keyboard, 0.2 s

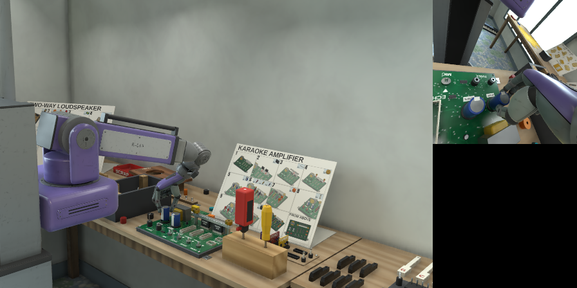R -164 581 1628, -2 100 -1, -100 -2 -7, 21, tips 15 30 122, 23 68 123, 6 65 123, -8 29 64, -17 31 57. Base. Camera 646, 1 21 98, 100 -3 0

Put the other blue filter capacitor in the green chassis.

> f3 s1 x15
